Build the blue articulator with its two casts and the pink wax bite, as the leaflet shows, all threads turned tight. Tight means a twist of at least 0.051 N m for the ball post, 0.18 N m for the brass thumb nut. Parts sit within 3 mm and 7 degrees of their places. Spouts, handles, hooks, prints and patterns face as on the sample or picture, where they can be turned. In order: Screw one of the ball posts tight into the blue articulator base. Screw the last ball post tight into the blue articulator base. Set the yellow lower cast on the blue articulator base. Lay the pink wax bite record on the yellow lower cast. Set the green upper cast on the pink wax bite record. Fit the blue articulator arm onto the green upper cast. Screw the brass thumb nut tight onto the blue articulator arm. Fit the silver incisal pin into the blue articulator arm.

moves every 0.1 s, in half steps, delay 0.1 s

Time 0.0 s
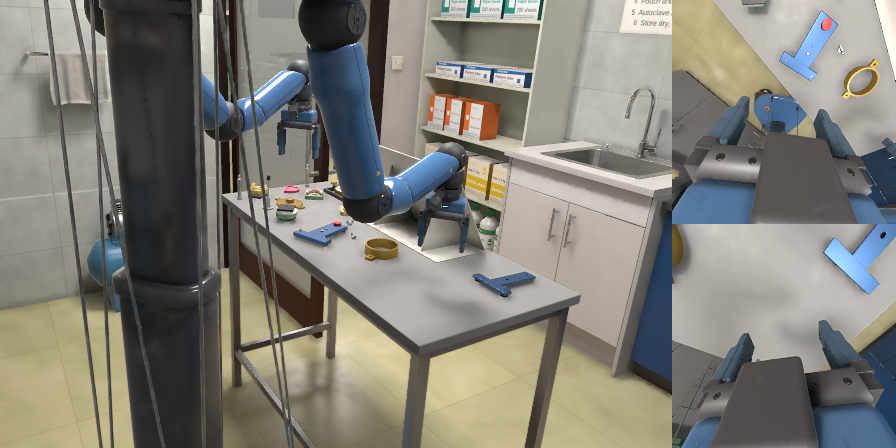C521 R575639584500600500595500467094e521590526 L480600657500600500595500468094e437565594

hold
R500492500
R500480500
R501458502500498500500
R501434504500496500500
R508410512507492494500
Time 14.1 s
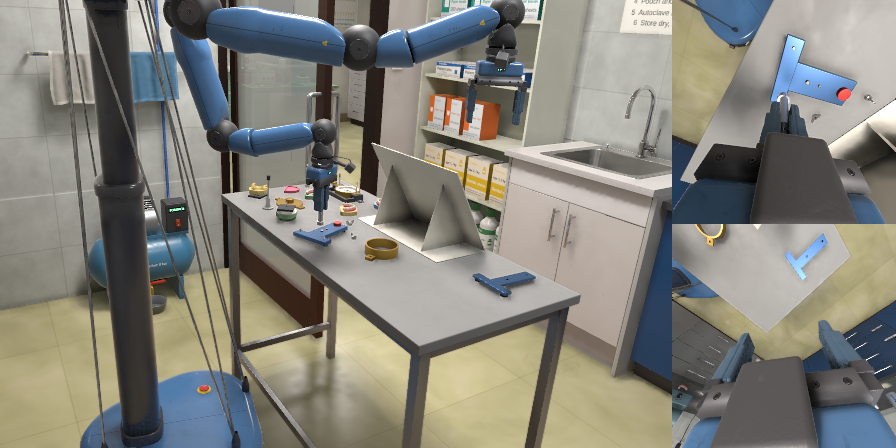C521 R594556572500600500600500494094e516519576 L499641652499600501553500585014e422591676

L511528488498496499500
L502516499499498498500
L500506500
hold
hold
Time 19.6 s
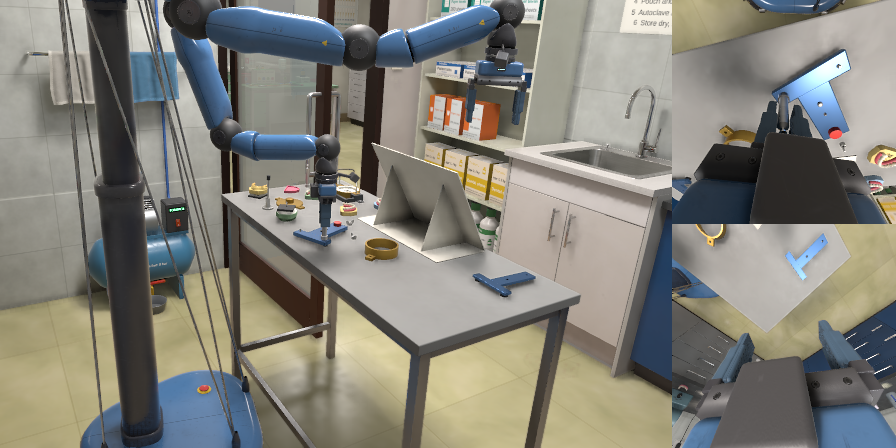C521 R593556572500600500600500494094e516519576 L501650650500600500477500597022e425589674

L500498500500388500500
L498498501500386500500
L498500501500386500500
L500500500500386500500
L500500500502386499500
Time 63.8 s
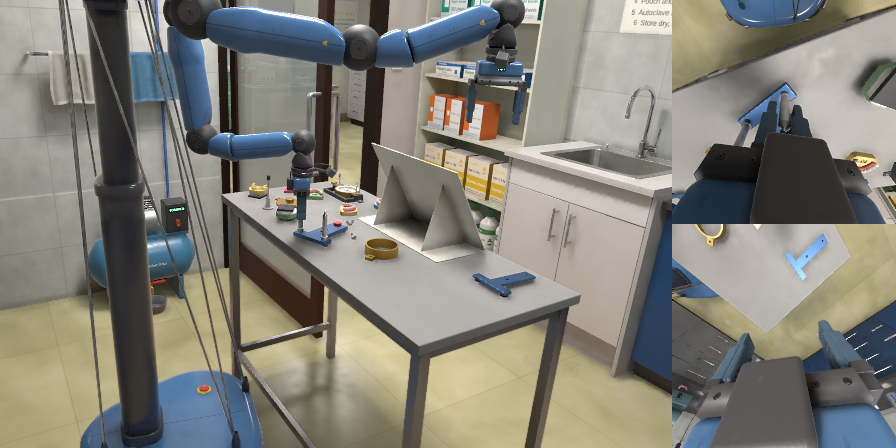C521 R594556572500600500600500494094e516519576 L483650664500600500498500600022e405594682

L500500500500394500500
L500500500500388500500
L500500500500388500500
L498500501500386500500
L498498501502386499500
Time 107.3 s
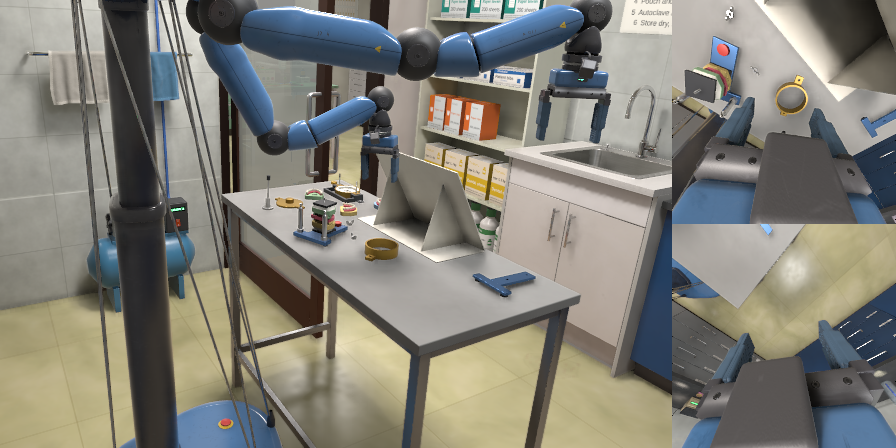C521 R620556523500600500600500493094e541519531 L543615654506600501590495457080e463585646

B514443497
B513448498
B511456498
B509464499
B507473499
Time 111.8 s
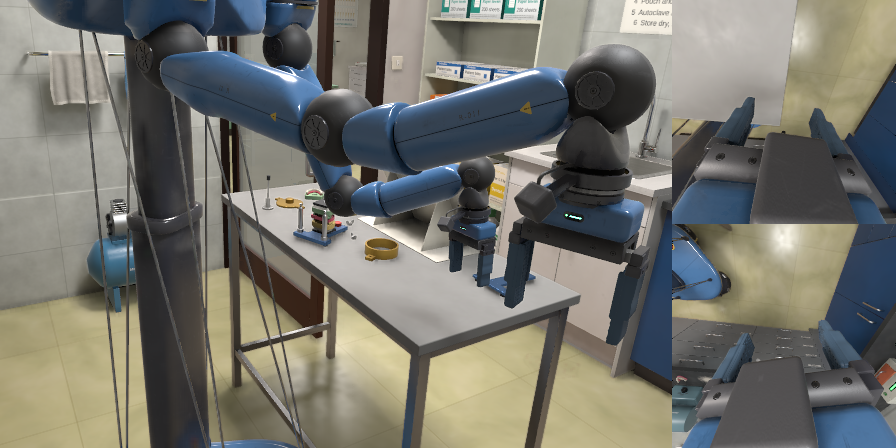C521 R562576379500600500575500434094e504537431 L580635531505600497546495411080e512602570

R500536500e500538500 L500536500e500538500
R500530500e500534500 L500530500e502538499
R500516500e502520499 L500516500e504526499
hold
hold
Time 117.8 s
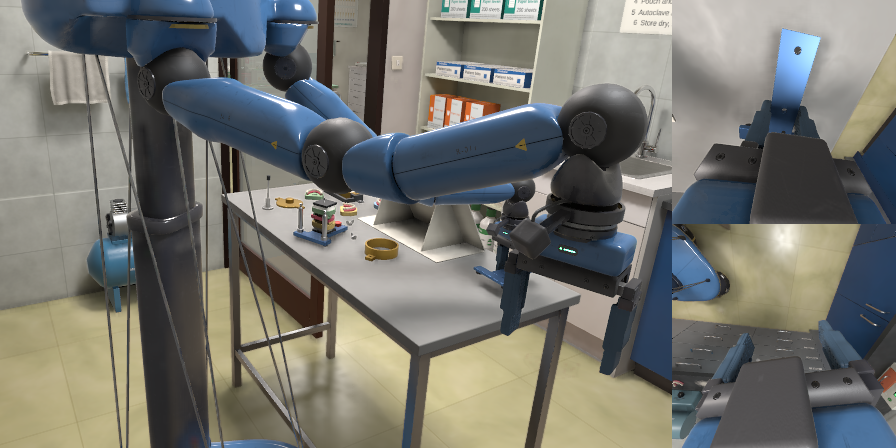C521 R562583380500600500575500434094e504546431 L621655588501600500544499410036e541594590

L466422416500518494500
L462428403498520492500
L461436399497522490500
L458442398497524490500
L458444398498522492500
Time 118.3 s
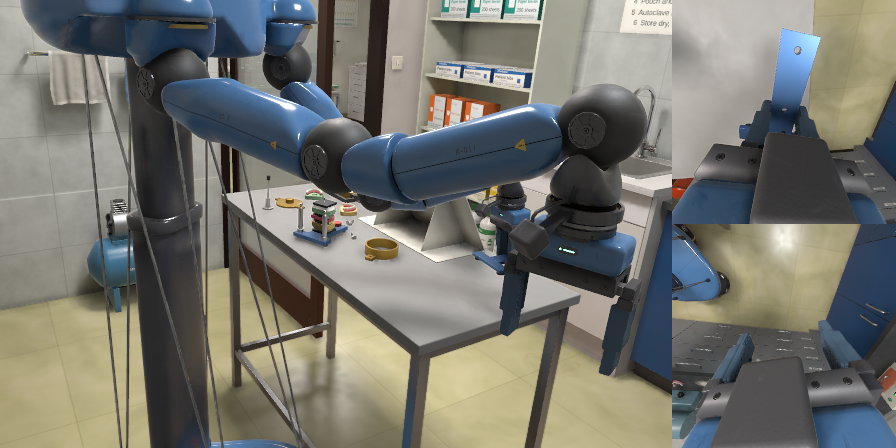C521 R562584379500600500575500434094e504546431 L612636563510599498526496404036e532602580

L463452409498520492500
L471460421498516492500
L478474446497512497500
L487486468498508499500
L496496485
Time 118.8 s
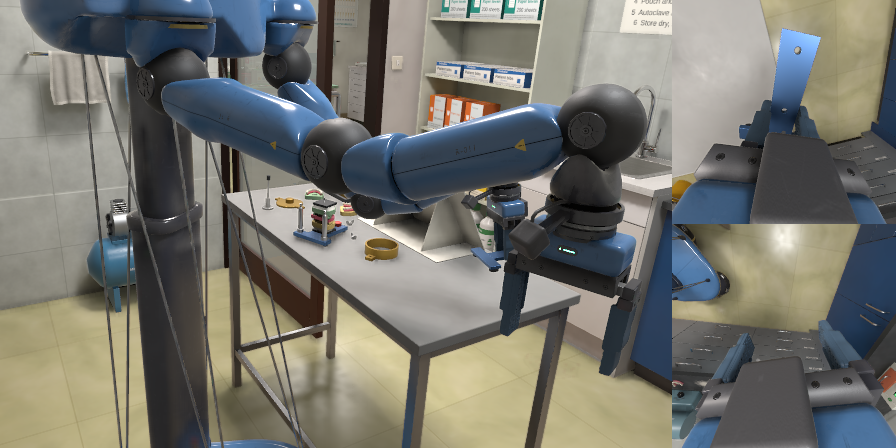C521 R562584379500600500575500434094e504546431 L603625542515599494511493401036e528604571

hold
hold
hold
hold
B497502500
B492506500
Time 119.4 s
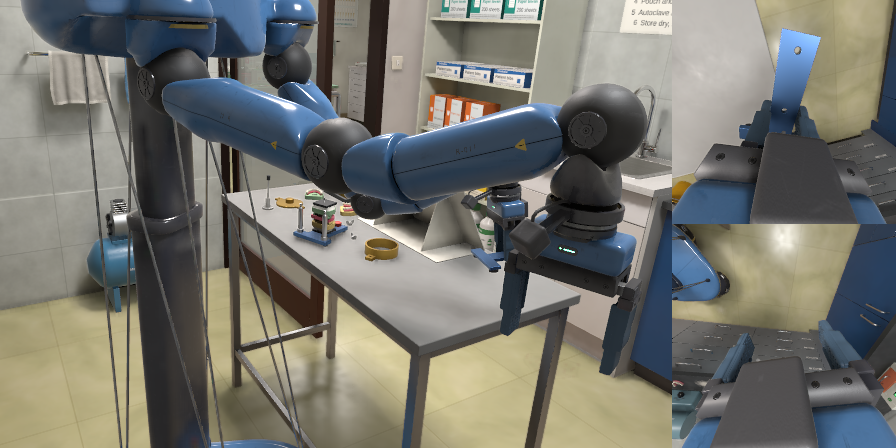C521 R562583379500600500575500434094e504546431 L603625541515599494510492401036e527603571

B486511500
B481515500
B476519500
B471522500
B466525500
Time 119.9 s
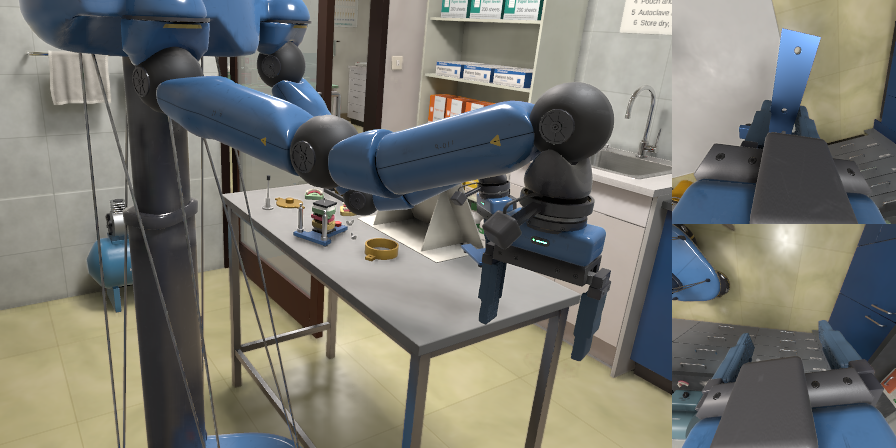C521 R558584386500600500575500434094e499546440 L599626548515599494510493401036e522603580

B463528500
B460531500
B457534500
B454535500
B452537500
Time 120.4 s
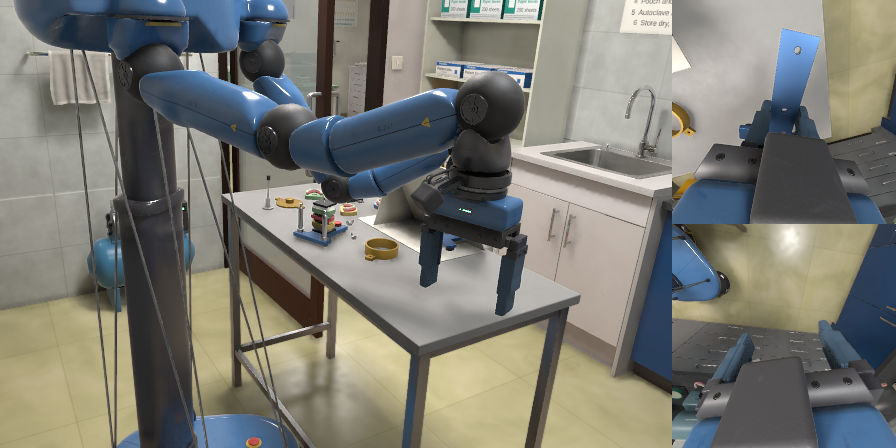C521 R544584408500600500575500434094e485546463 L585625570515599494510493401036e508603603

B451538500
B451538499
B451537499
B452537500
B453536500
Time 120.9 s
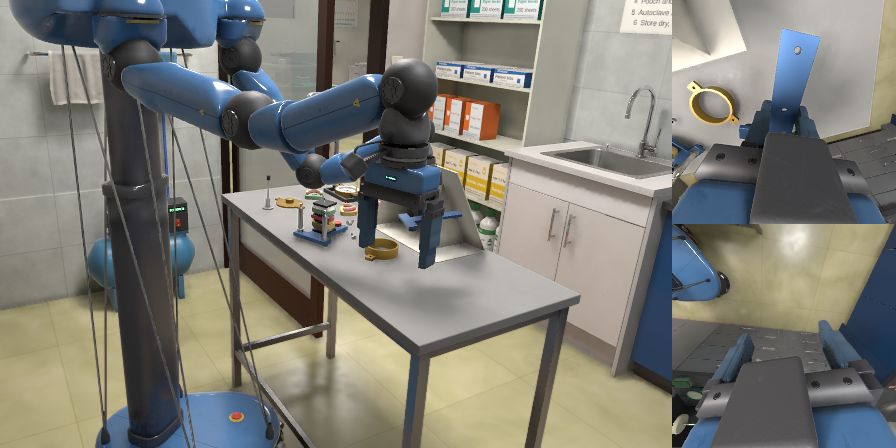C521 R526583438500600500575500433094e466546492 L567625600515599494510492401036e490603632

B455534500
B458532500
B461530500
B464528500
B469524500
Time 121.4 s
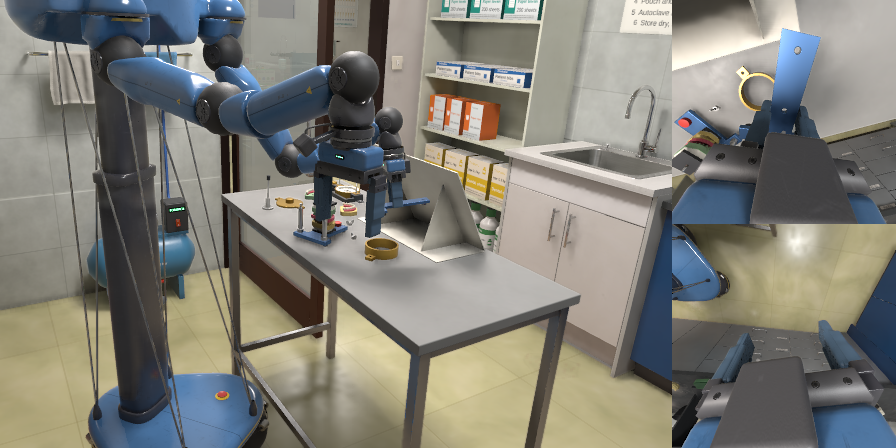C521 R508583468500600500575500433094e450546519 L549625629515599494510492401036e474603659

B473521500
L501500498 B478517500
B483513500
B489508500
B494504500
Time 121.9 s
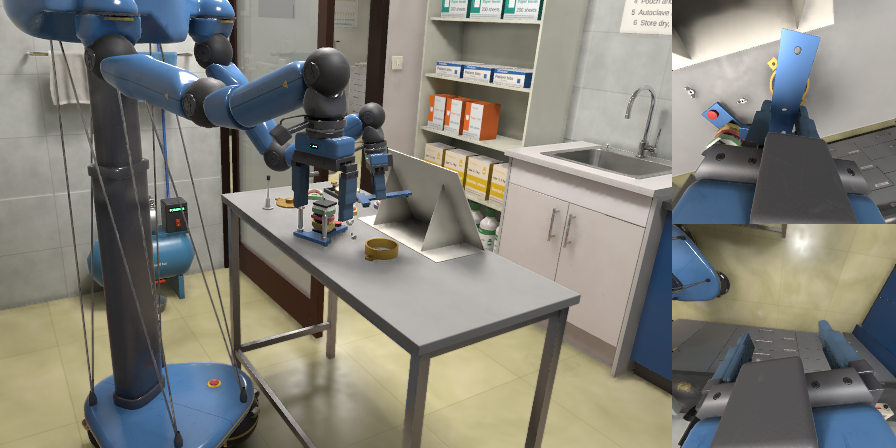C521 R499583483500600500575500433094e441546534 L540625645515599494510492401036e465603674

B497503500
B494506500
B487511500
B479517500
B472523501
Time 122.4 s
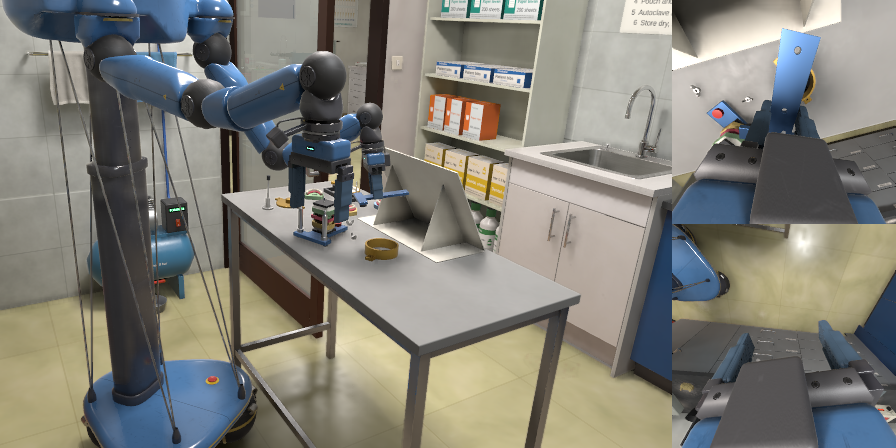C521 R497585486500600501575501433094e439546539 L538626648515599494510493401036e462603679

B467528501
B463532501
B460535500
B458536500
B457537501
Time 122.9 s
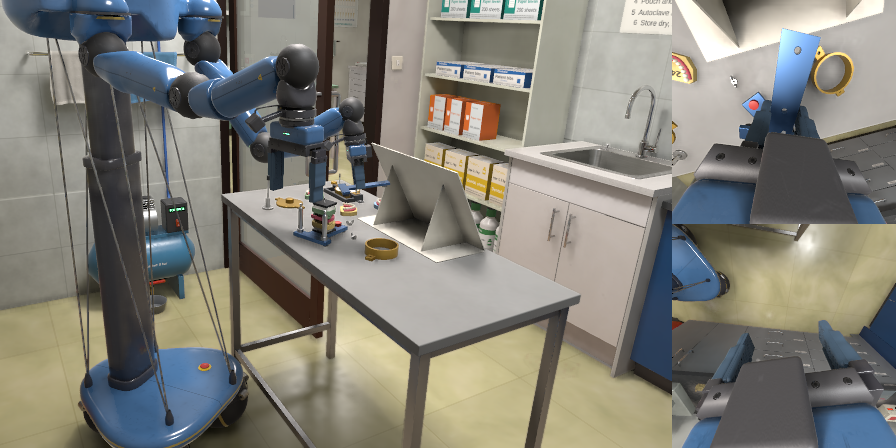C521 R485583510500600500575500434094e427546561 L526625672515599494510492401036e450603701

B457536501
B458536500
B460534500
B463532501
B468528501
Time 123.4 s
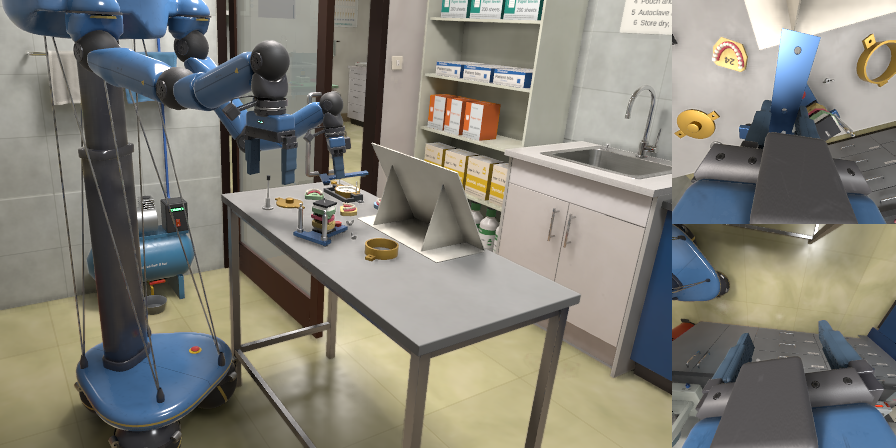C521 R470583537500600500575500434094e412546588 L511625699515599494510492401036e435603728

B473523501
B479518500
B485513500
B492507500
hold
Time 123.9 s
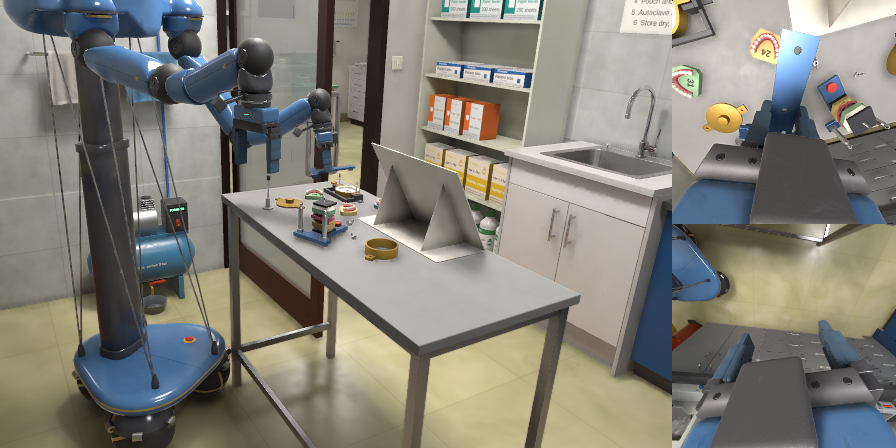C521 R462583554500600500575500434094e404546605 L502625716516599494510492401036e426603745

hold
L501500483501494502500 B500500500
L500500471501488502500
L496498451501476504500
L494498427502466508500
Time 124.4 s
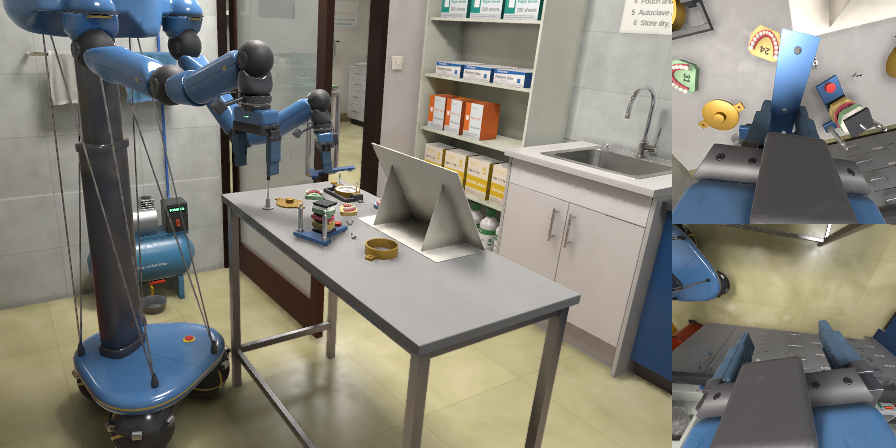C521 R462584554500600500575500434094e404546605 L502626713515599495515493401036e427603744

L494498400503456510500
L495502381501450510500
L495506374499446511500
L496508378497448511500
L495512395496454509500
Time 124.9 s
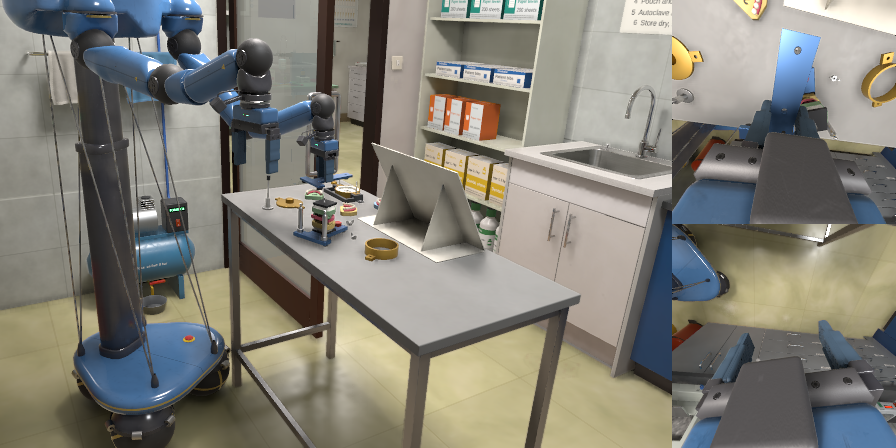C521 R462584554500600500575500434094e403546605 L501626685506600501555498417036e433589727

L495516416495462506500
L496518449497476503500
L500518477498490501500
L500512492498496501500
L500504500
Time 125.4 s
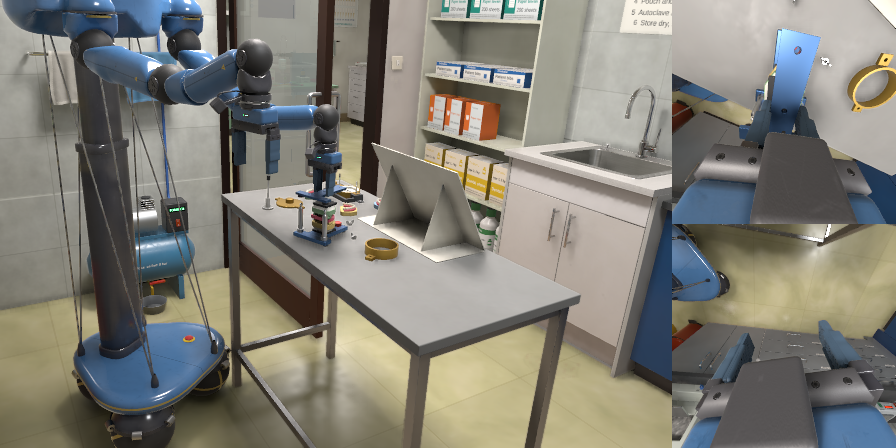C521 R462583554500600500575500434094e404546605 L500631666500600501577500436036e437574715

L501500502
hold
hold
L499500504
L498502507
L500504506
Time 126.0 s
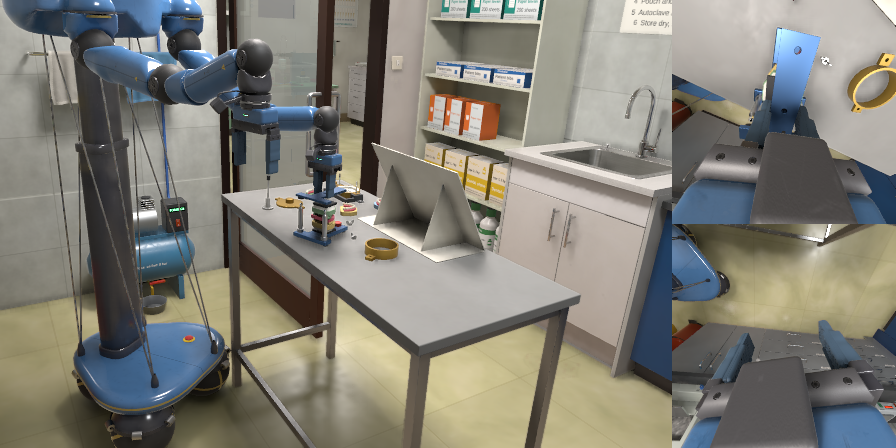C521 R462583554500600500575500434094e403546605 L500632666500600500578500437036e437574715

L501504502
L500504500
L498504501
L498504501
L500504500
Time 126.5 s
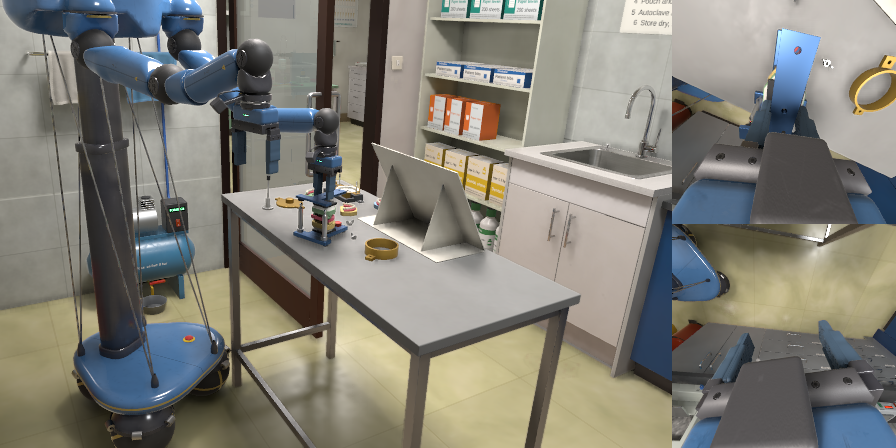C521 R462584554500600500575500434094e404546605 L500634667500600500578500437036e437575716

L500502500
hold
hold
hold
L498504501
L498510501
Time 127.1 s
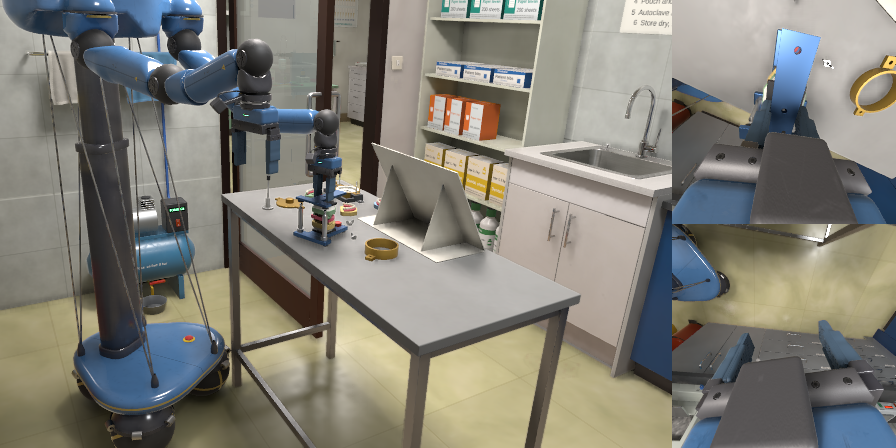C521 R462584554500600500575500434094e403546605 L500635666500600500578500437036e437575716

L500514500
L500512500
hold
hold
hold
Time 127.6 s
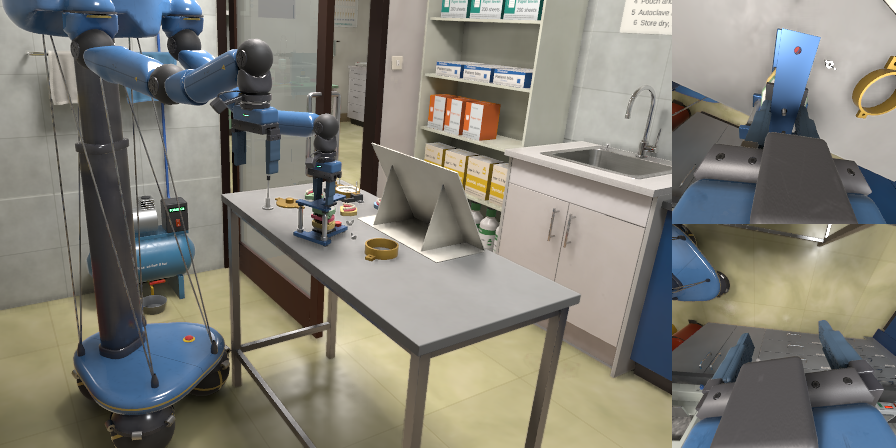C521 R462584554500600500575500434094e403546605 L500638666500600500578500437036e437575716

L500500500500498500512
hold
L500500500500500500500
hold
hold
hold
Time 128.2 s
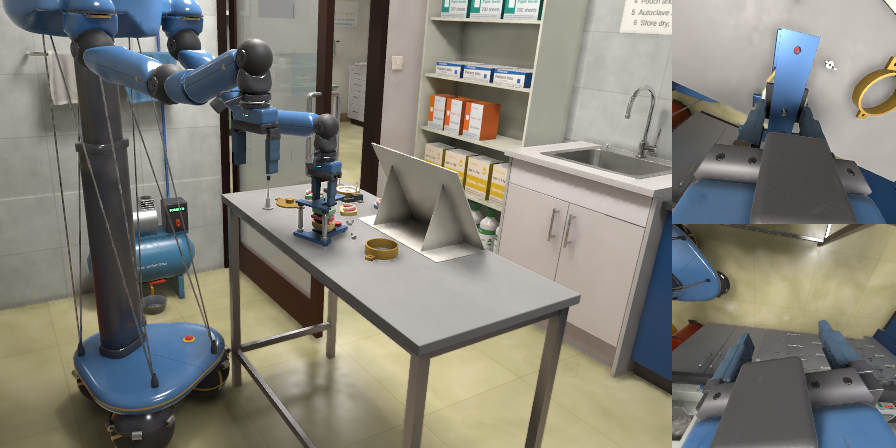C521 R462583555500600500575500434094e403546605 L500638666500600500578500437048e437575716

hold
hold
L498486501
L500476506
L502478535
L505484567
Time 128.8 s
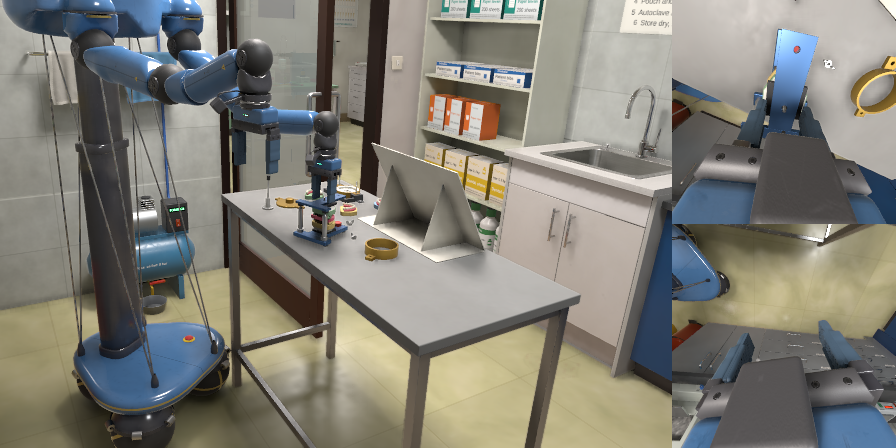C521 R462584554500600500575500434094e403546605 L500635667500600500578500437048e437576716

L505490598500498500500
L507494617
L507496625
L509496624500498500491
L509498624499498498500
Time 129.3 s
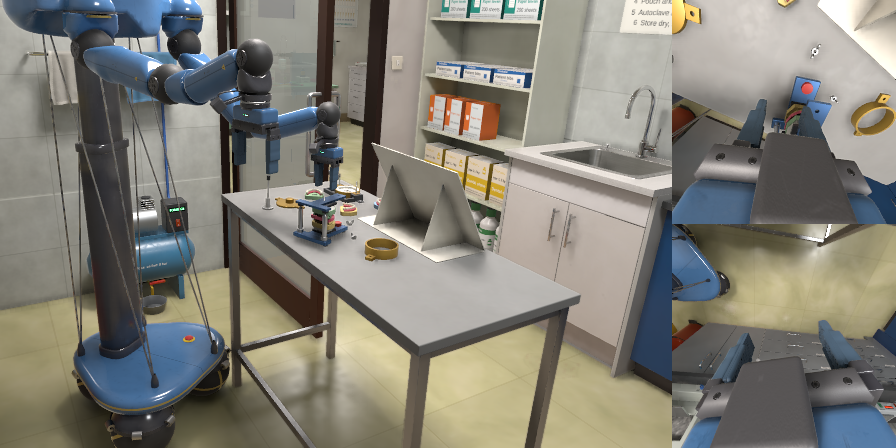C521 R462583555500600500575500434094e404546605 L501632694500600499578499438048e433592732

L511500624498500494500
L511500624500498492500
L511502624500498492500
L508506623500498494500
L508510623
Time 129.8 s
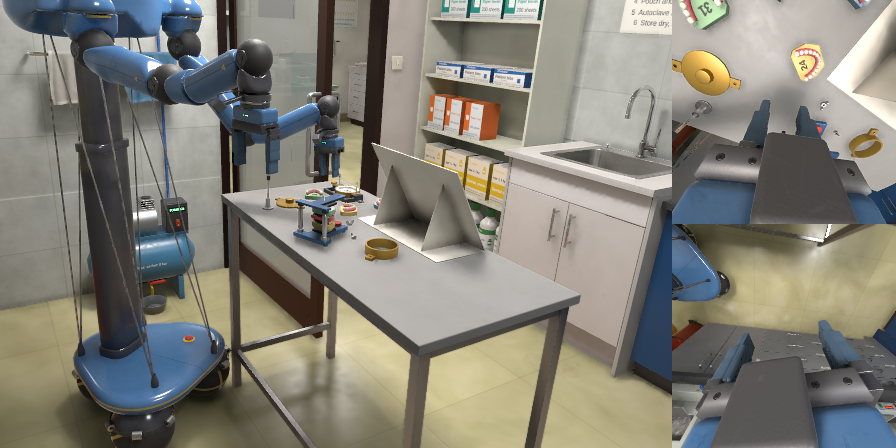C521 R462583554500600500575500434094e403546605 L504632728506600498579494439039e429602750

L508512623502498501500
L508516623504498505500
L506518621505500509500
L506518621503500512500
L505522619502498508500
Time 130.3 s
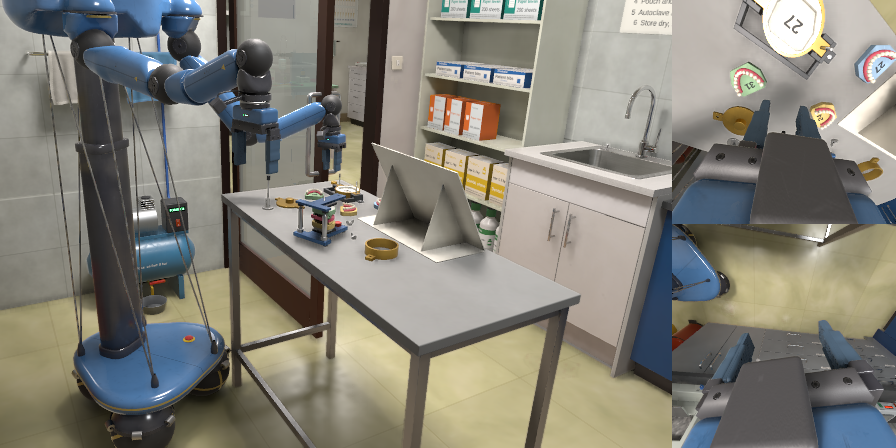C521 R462583554500600500575500434094e403546605 L507636762504600499580497440039e429604764

L507524619501498502500
L507528619500498500500
L507528619
L509532618
L509536612502498499500
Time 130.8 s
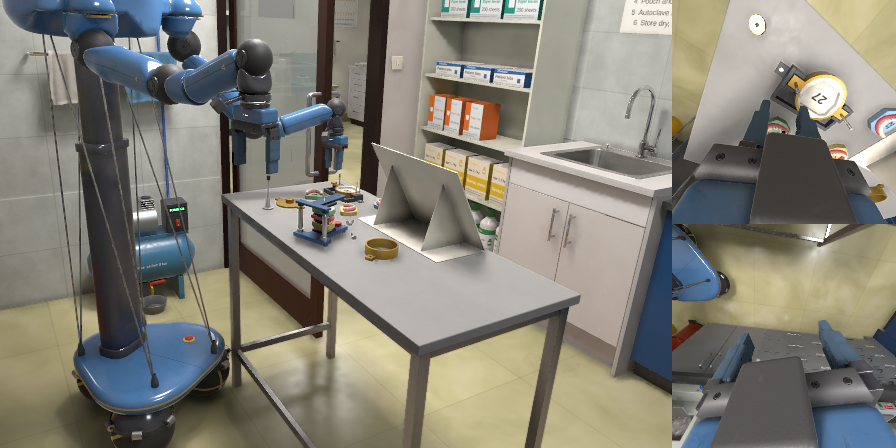C521 R462583555500600500575500434094e404546605 L508643796500600499581500441039e432600779

L507538596
L505538576
L504534544
L501526516
L501512502
